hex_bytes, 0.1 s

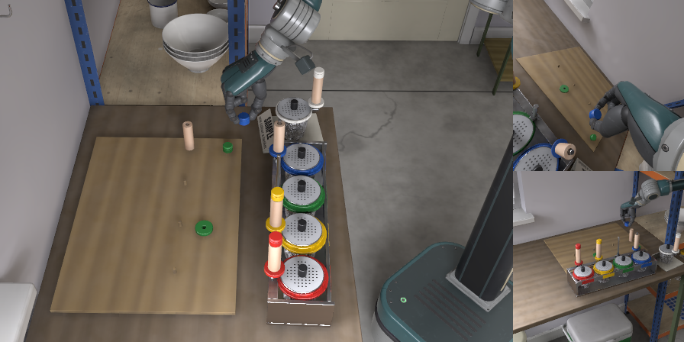R -19 832 929, -1 100 0, -94 -1 -33, 9, tips 15 29 124, 16 61 125, 6 45 62, -10 43 56, -22 41 51. Base. Camera 1047, 1 73 68, 100 -1 0

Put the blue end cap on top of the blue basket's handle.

7E472C7E480280C858FFF800800800800800800800800800800800800800800800800800800
